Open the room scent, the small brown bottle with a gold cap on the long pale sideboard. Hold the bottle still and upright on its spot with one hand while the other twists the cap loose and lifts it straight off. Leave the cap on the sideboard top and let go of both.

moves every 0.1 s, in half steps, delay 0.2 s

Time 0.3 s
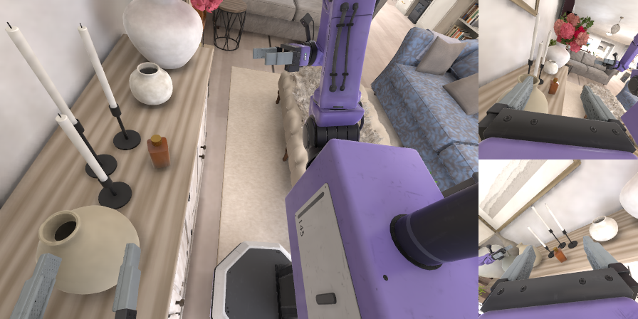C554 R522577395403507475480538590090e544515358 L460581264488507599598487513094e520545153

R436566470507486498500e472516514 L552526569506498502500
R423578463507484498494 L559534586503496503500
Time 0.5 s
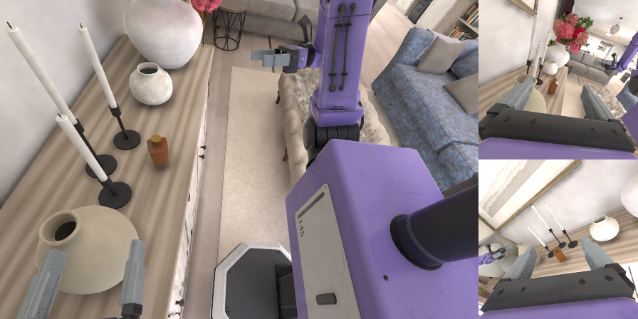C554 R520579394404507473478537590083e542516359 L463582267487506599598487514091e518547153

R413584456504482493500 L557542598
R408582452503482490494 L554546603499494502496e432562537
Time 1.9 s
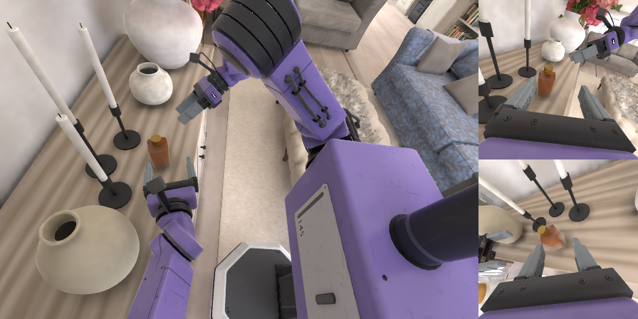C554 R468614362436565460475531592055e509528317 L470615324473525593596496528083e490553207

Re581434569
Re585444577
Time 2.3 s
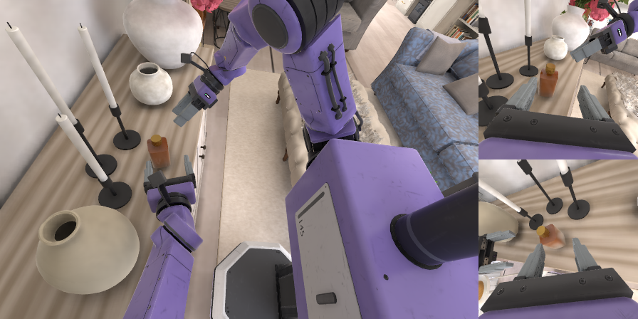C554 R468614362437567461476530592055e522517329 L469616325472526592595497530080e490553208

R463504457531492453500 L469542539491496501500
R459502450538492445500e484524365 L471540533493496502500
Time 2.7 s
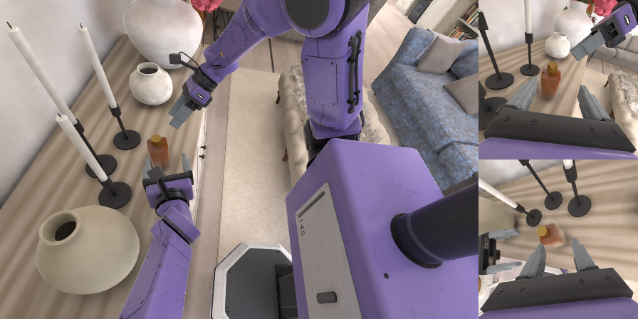C554 R464614358452581468477523595051e523517317 L466621330471529591595499531080e490555215

R495500494507500490497e539470544 L499506504
R501500503501500498500e546464573
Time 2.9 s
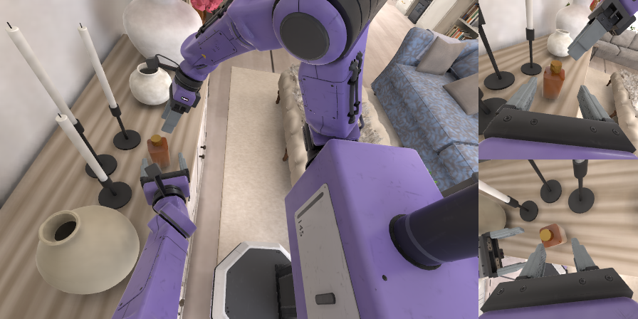C554 R461614354464590477478516596051e524518313 L463623331469530590595499532080e490556217

Re548468580
Re547476578
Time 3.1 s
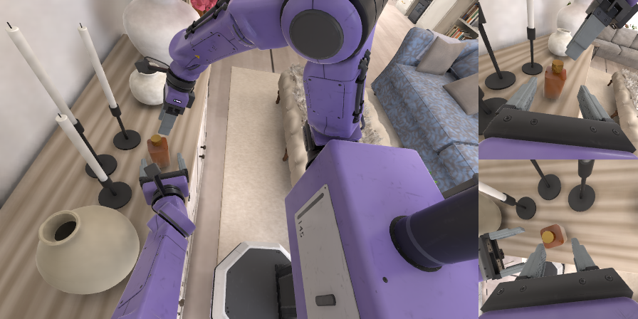C554 R461614354466592478479515597048e528514319 L464623332469530590595500532080e490556217

R492498487511496487500e517492520
R485494474522494469496
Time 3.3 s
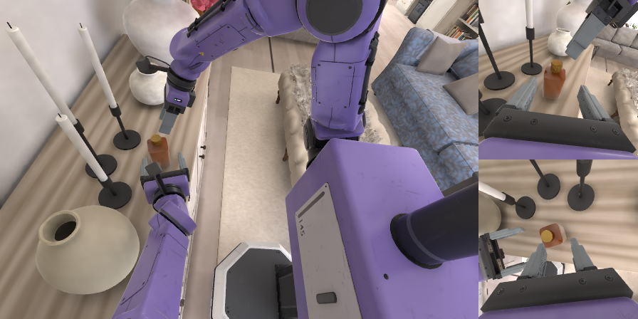C554 R461614354466592478479516597048e532512326 L464623332469530590595500532080e490556217

R479490466531492455500
R478490462533492454500 L499502497
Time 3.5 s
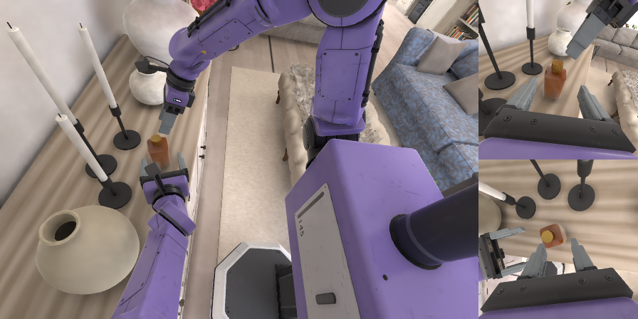C554 R460614353470593480478514597044e531513325 L464623332469530590595500532080e490556217

R483492467527494462500
R491494481519496474500
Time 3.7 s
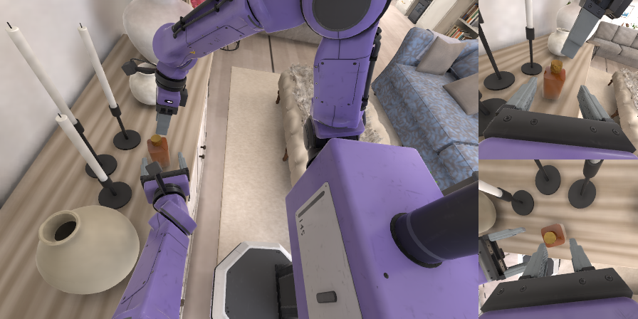C554 R458612350484598489478507597044e526516315 L464623332469530590595500532080e490556217

R496498492511498485500
R499500497
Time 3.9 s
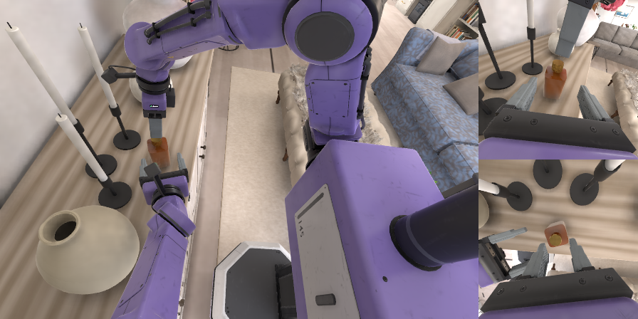C554 R457612347495600497476502597044e523519310 L463623331469530590595500532080e490556217

hold
hold
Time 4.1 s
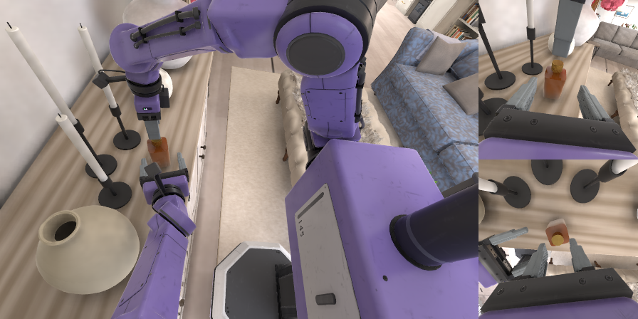C554 R457611346500600500476500597044e522520309 L464623332469530590595500532080e490556217

hold
R502502501
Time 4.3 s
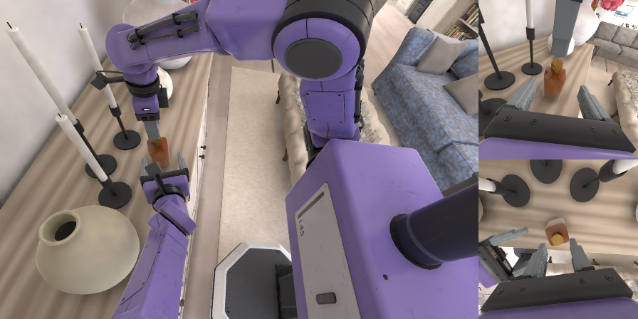C554 R456611346500600501476499597044e522520309 L463623332469530590595500532080e490556217

hold
hold
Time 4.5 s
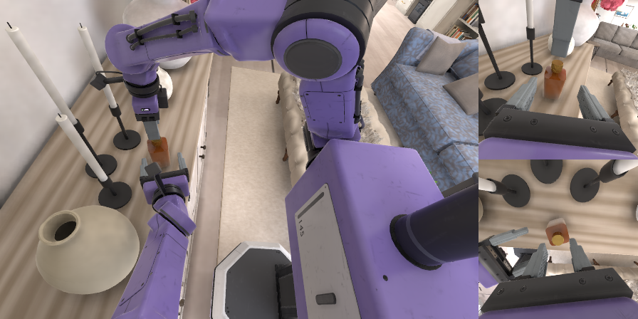C554 R457611346500600500476500597044e522520309 L464623332469530590595500532080e490556217

R500504500 L498504499
hold
hold
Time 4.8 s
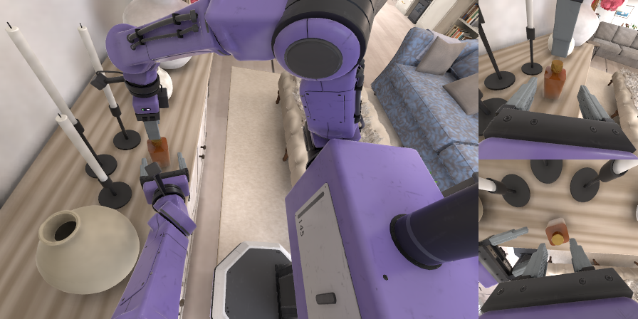C554 R457611346500600500476500597044e522520309 L463623332469530590595500532080e490556217

hold
R502512501 L498510508
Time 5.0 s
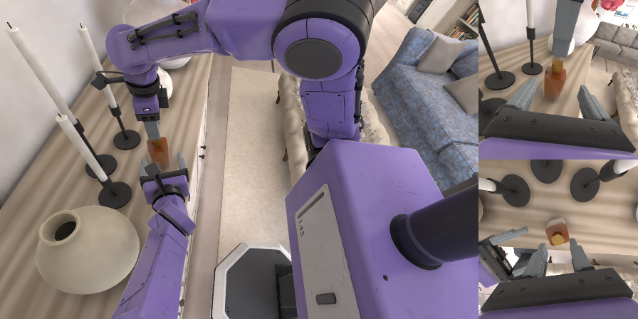C554 R457611346500600500476500597044e522520309 L463623332469530590595500532080e490556217

R502524501e498498514 L492518518500498500500
R502542501498500499500e492498525 L483532534
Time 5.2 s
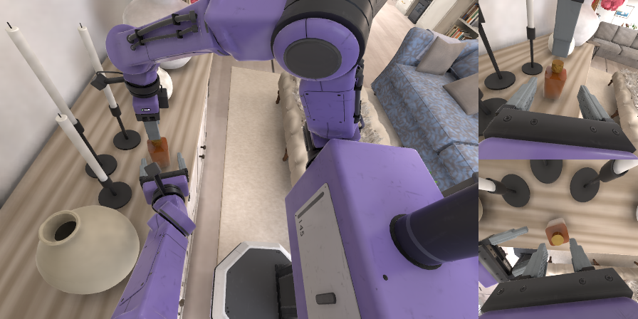C554 R457612346500600500476500597044e522520309 L463623332469530590595500532080e490556217

R500554500e486502525 L474542549
R500554500 L472548556500498500500
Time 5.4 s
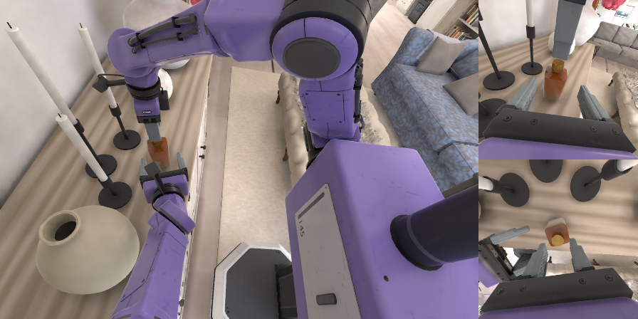C554 R457615346500600500476500597044e521520311 L462626334469530590594500533080e490559220

R500546500 L474546555
R501530498 L479542548
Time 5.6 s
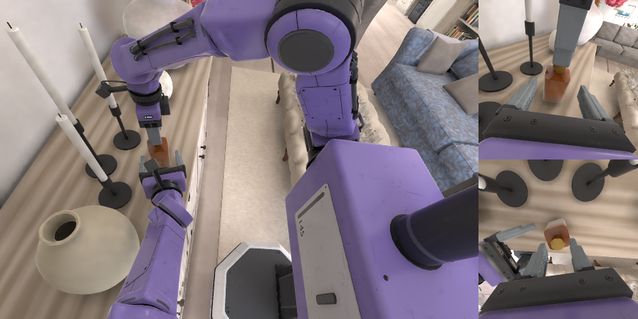C554 R457620346500600500476501597044e519521313 L459630339468530590594500533080e490564224

R501516498 L483534541
R501508498 L488528532
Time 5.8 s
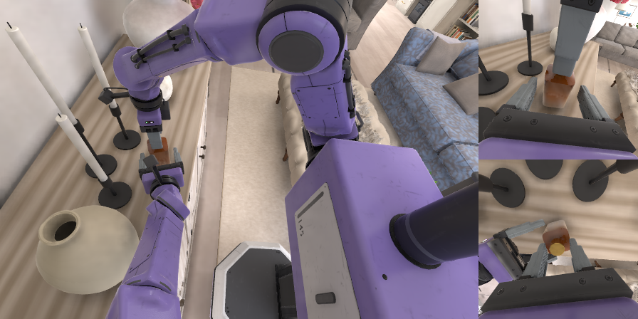C554 R457623346500600500476501597044e518522313 L457633344468530590594500534080e490569228

L493520523
L494512513
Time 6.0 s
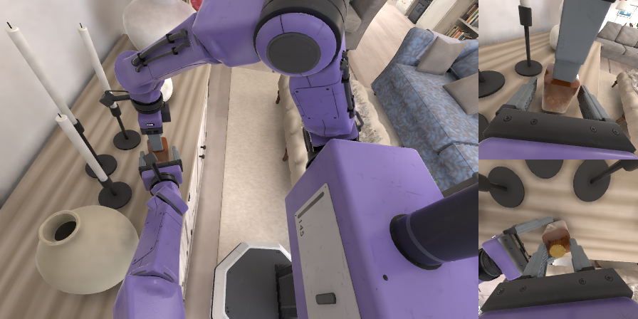C554 R457623346500600500476500597044e517522313 L456636348468530590594500534080e490573231

hold
L499502502
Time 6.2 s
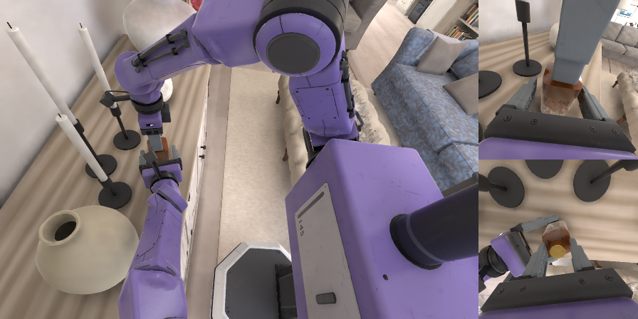C554 R457623346500600500476500597044e517522313 L456637349468530590594500534080e491574232

hold
R500502500500500500492 L500502500500500500492
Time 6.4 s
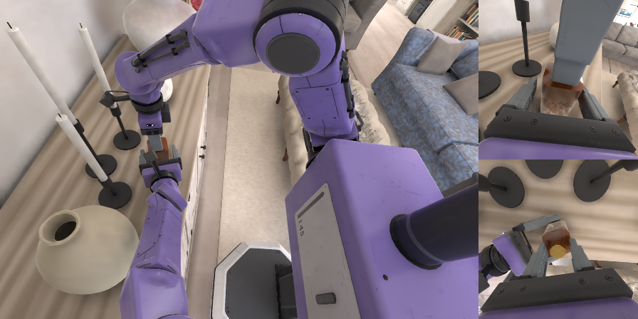C554 R457623346500600500476500597044e517522313 L455637349468530590594500534080e491575232

hold
R500502500500500500492
hold
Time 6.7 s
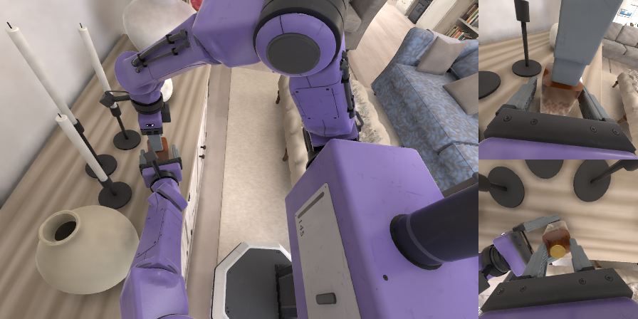C554 R457623346500600500476500597036e517522313 L456637349468530590594500534080e491575232

R500502500500500500492
L500502500500500500492
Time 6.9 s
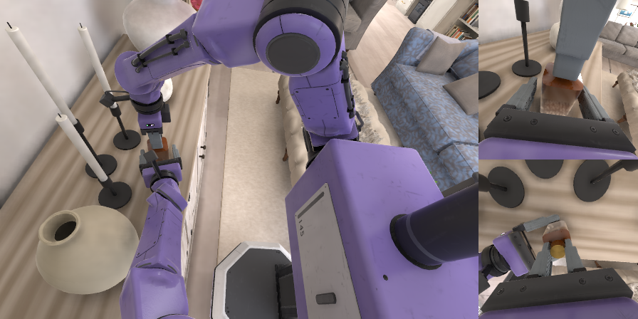C554 R457623346500600500476500597028e517522313 L455637349468530590594500534077e491575232

hold
L500502500500500500492
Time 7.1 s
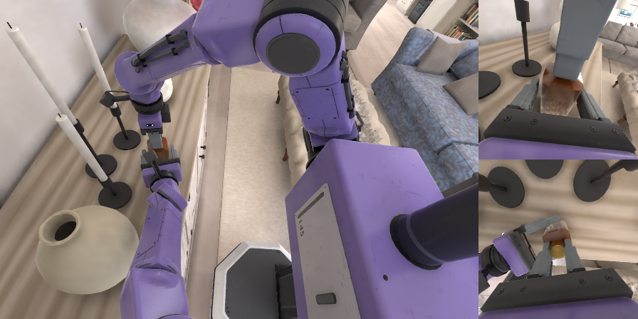C554 R457623346500600500475500597026e517522313 L455637349468530590594500534064e491575232

R500502500500500500492
L500502500500500500492
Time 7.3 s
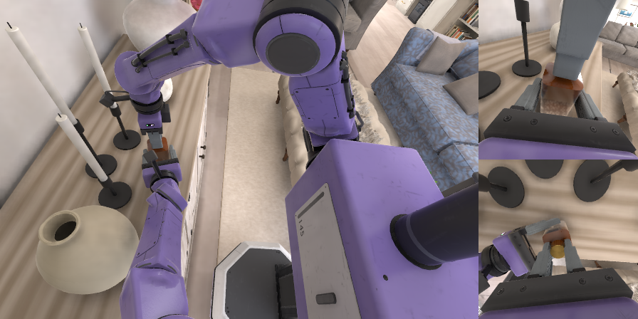C554 R457623346500600500476500597026e517522313 L456637349468530590594500534059e491574232

hold
L500502500500500500492
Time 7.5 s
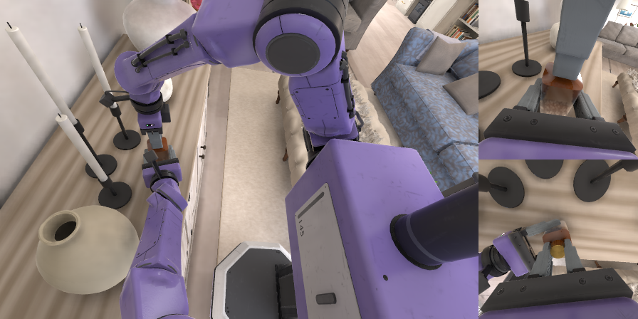C554 R457623346500600500476500597026e517522313 L456637349468530590594500534059e491574232

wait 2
R502502501500480500500
R502502501500458500500
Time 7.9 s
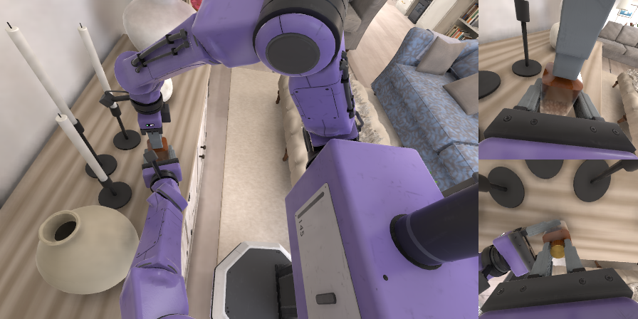C554 R457623346500600500476500597026e517522313 L456637349468530590594500534059e491574232

R502502501500426500500 L500502500
R502500501500402500500
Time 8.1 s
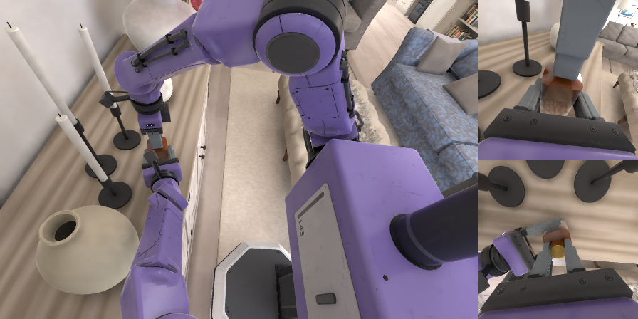C554 R457623346500600500468500595026e517522314 L455637349466530589594500535059e491574233

R502500501500384500500
R502500501500374500500
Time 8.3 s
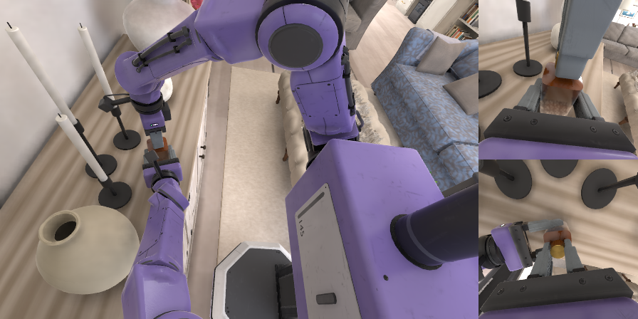C554 R457623346500600500445500583026e518521317 L455637349467530589594500535059e491574233

R502500501498370499500
R502500501498370499500
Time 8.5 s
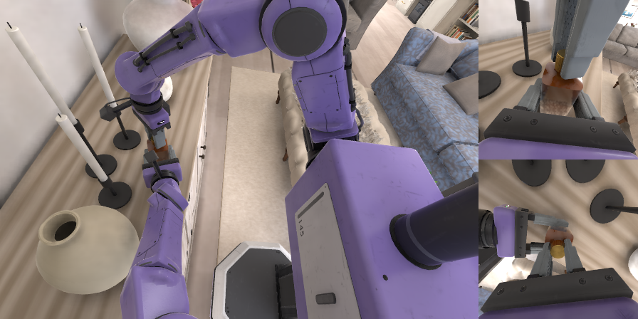C554 R457623346500600500418500557026e519519321 L456637349468530590594500534059e491574232

R502500501500368500500
R503500499500368500500
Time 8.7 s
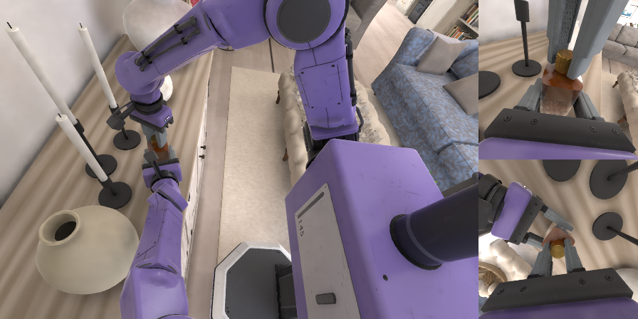C554 R457623346500600500402500521026e520518326 L456637349468530590594500534059e491574232

R503500499501368498500
R503500499501370498500
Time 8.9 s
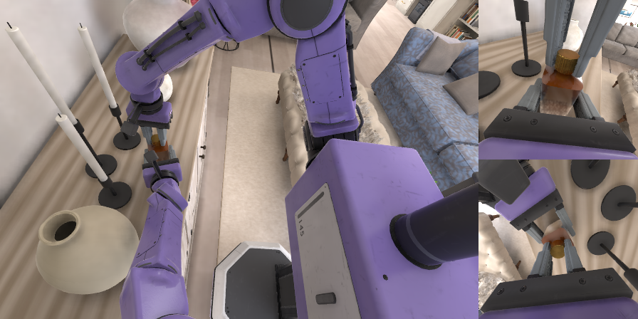C554 R457623346500600500402500481026e521518332 L456637349468530590594500533059e491575232

R502500501501370498500
R502500501501370498500
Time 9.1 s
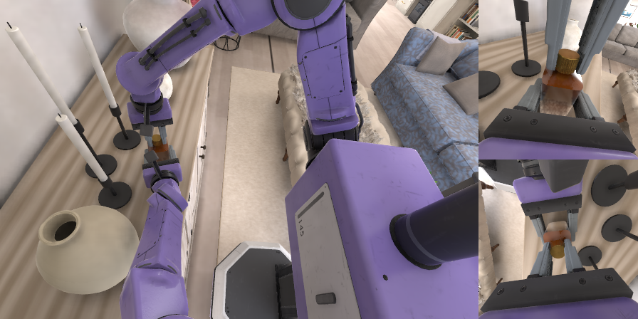C554 R457623346500600500417500445026e522518337 L456637349468530590594500533059e491575232

R502500501501370498500e516512576
R502500501501370498500
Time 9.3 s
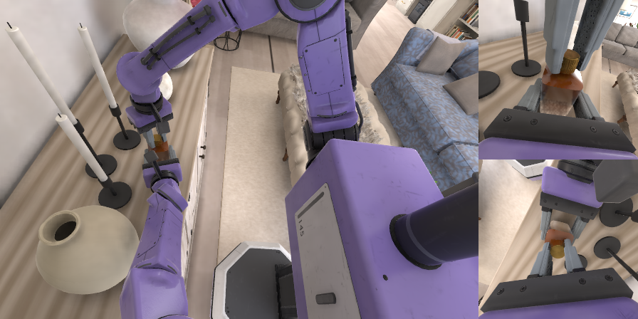C554 R457623346500600500444500417026e523518343 L456637349468530590594500533059e491575232

R502500501501370498500
R502500501501368498500
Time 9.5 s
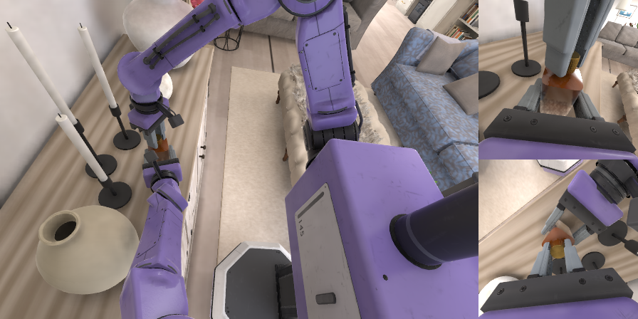C554 R457623346499600500480500402026e525520350 L456637349468530590594500533059e491575232

R502500501501368498500
R502500501501370498500e513534573
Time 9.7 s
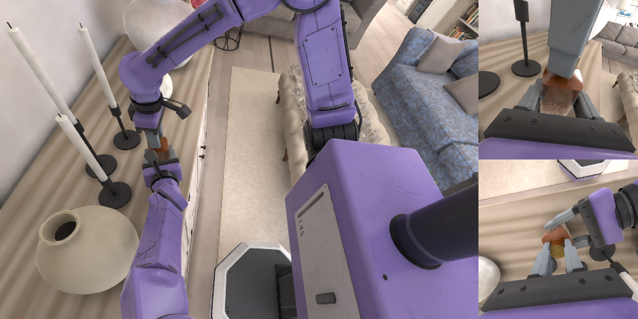C554 R456623346499600500520500402026e525522356 L456637349468530590594500533059e491575232

R502500501501370498500
R501500503500370500500
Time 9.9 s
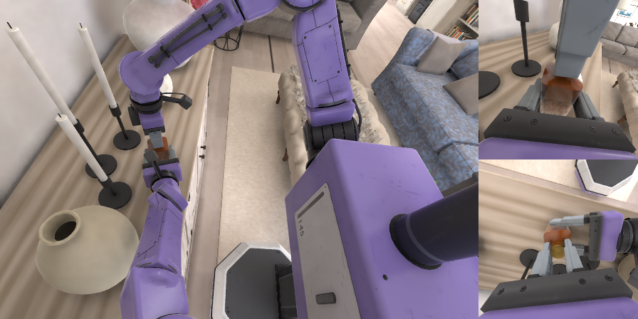C554 R456623346500600500556500417026e526524362 L456637349468530590594500534059e491574232

R501500503500370500500
R502500501500370500500e511546558
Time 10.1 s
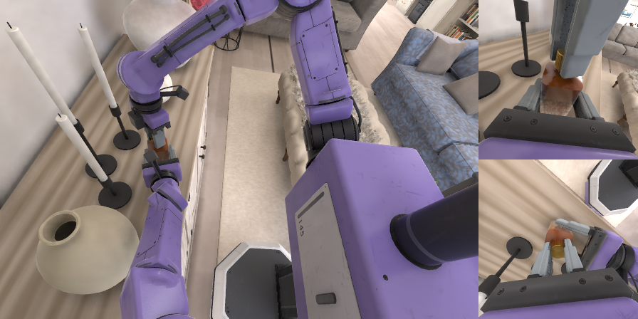C554 R456623346500600500584500445026e527528368 L456637349468530590594500534059e491574232

R502500501502370501500
R502500501502368501500
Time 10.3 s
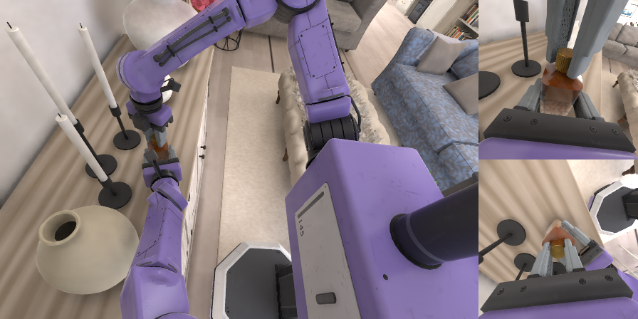C554 R457623346500600500598500481026e527532373 L456637349468530590594500534059e491574232

R501500503500368500500 L498502499500500500500
R501500503500372500500e506548540
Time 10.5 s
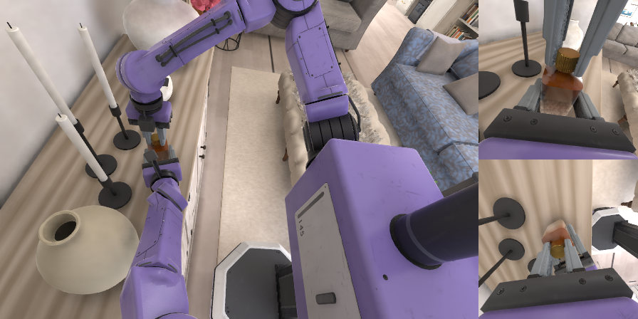C554 R457623346499600500598501521026e528536377 L456637349468530590594500534059e491574232

R502500501500386500500
R502502501500408500500
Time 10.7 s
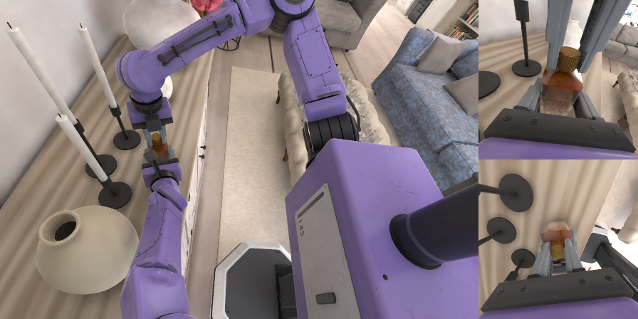C554 R457622346500600500582501557026e528540380 L455637349468531590594500534059e491574233

R500498500500442500500 L501502498
R500494500500472500500
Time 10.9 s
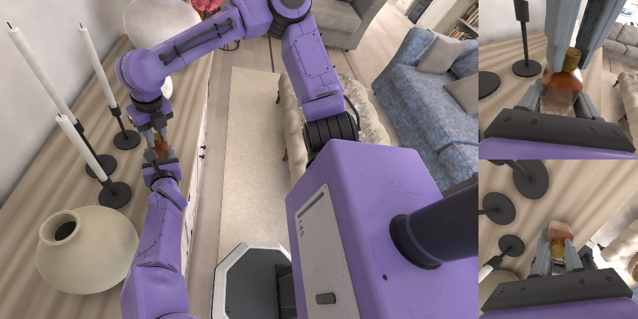C554 R457622346500600500561501579026e529544383 L455637349468530590594500534059e491574232

hold
L500502500
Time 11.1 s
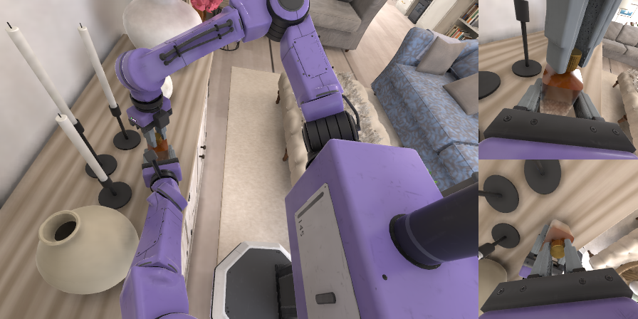C554 R457622346500600500551501586026e529545383 L455637349468530590594500534059e491574232

hold
hold
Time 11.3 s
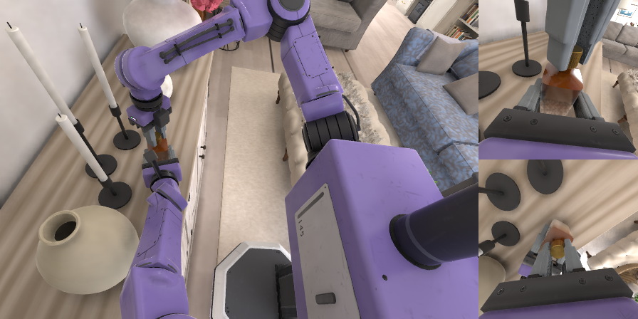C554 R457621346500600500551501586026e529545384 L455637349468530590594500534059e491574232

hold
hold
R501502498
R499502497
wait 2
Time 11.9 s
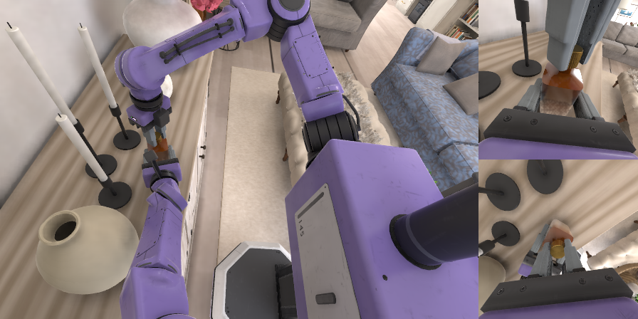C554 R457621346500600500551501586026e529544383 L455637349468530590594500534059e491575232

hold
R500494500
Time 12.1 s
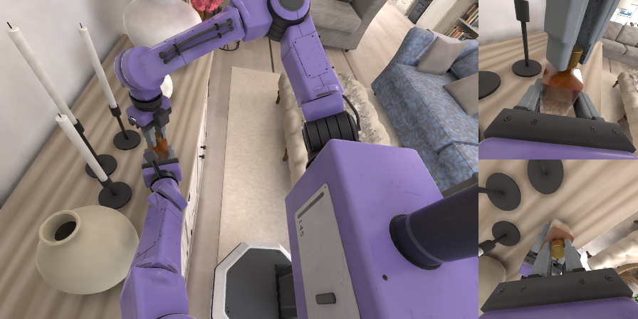C554 R457621346500600500551501586026e529544383 L455637349468530590594500534059e491575232

R500484500
R501468498
R501458498
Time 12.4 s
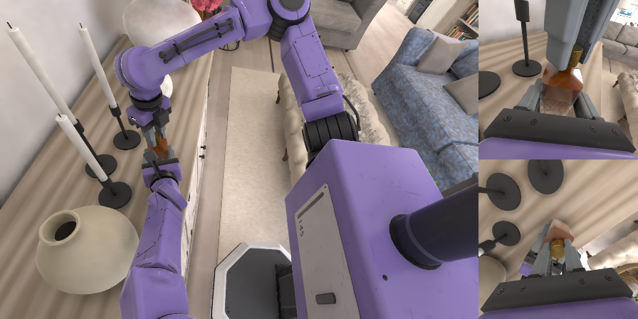C554 R456620346499600500551501586026e529544383 L455637349468530590594500534059e491575232

R500460500
R500470500
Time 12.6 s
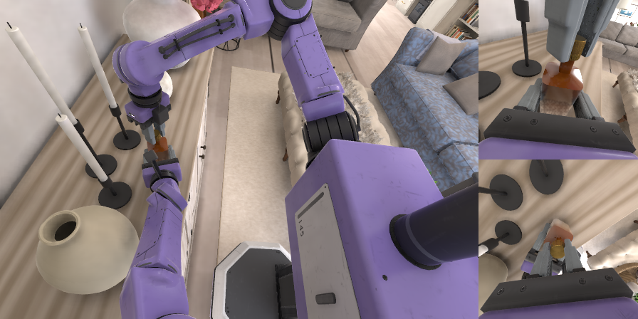C554 R457616346499600500551501586026e530543383 L455637349468530590594500534059e491575232

R500484500
hold
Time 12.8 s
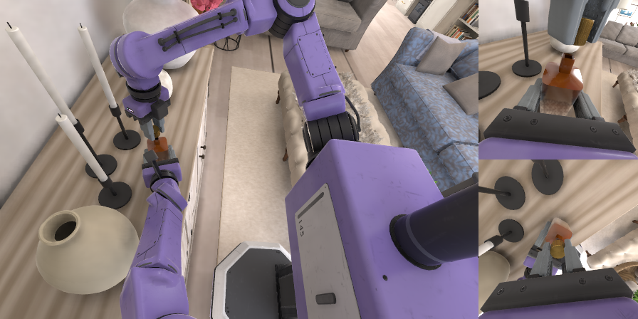C554 R457613346499600500551501586026e530542383 L455637349468530590594500534059e491575232

hold
hold
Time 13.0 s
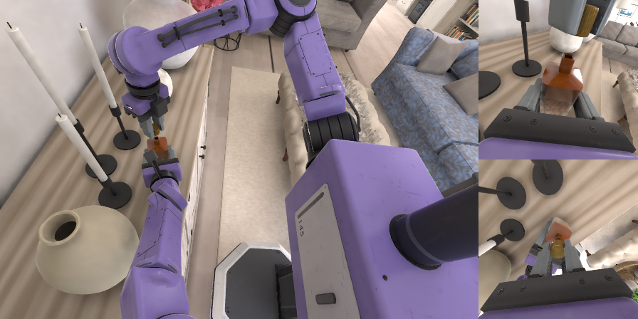C554 R457612346500600500551501586026e531541382 L455637349468530590594500534059e491575232

R503502511500502500500 L500502500500500500520
R505502525500504500500e512510514
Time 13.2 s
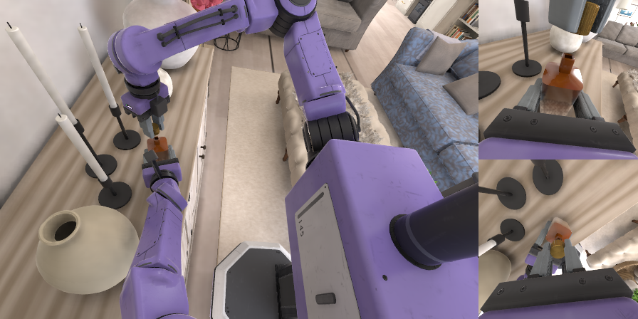C554 R457612346500600500551501586026e531541382 L455637349468530590594500534059e491575232

R508504549500508500500
R508508568500510500500 L500502500
